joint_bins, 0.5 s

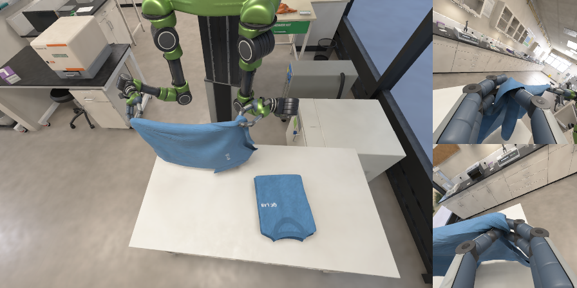R joints 51 -7 136 96 -111 74, 428 -303 1237, 82 32 -47, 18 -93 -33, 0, tips 0 -9 145, 12 5 146, -12 4 146. L joints 57 -13 143 124 -111 73, 360 240 1326, 82 -57 -11, -48 -77 41, 0, tips 0 4 145, 12 -4 147, -12 -2 147. Torso joints 764. Base. Camera 881 373 1960, -50 -25 -83, -34 94 -8

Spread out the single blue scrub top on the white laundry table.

119 133 117 119 127 117 0 128 128 128 128 128 128 128 128 128 118 125 127 100 128 112 0 128 128 128 128 128 128 128 128 128 128 128 128 128
